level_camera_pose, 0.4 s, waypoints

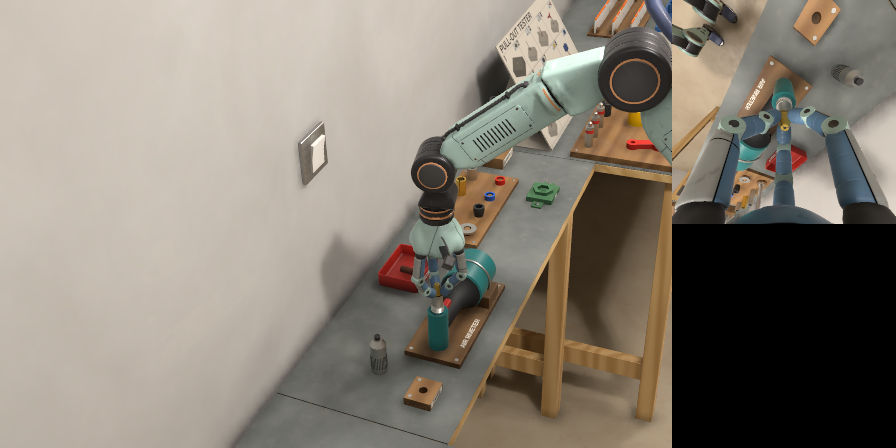R 100 1015 1342, -1 100 0, -92 -1 38, 9, tips 0 -12 146, 12 7 146, -10 6 146. Base. Camera 1983, -4 54 84, 100 8 0
R525754585499600500408499538009t500500500i500500500m500500500 B500500500

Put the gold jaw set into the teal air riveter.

R525754585499600500407499537019t500494500i505503500m495503500
